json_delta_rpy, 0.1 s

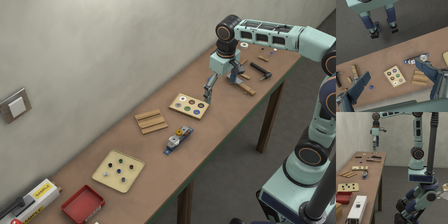R 403 42 213, 0 0 -100, 0 100 0, 138. Base. Camera -153 900 1186, 47 -49 -73, -72 -69 0

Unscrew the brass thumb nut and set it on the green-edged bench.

{"arm": {"position": {"x": 0.0, "y": 0.1, "z": 0.0}, "grip": 0.71}}
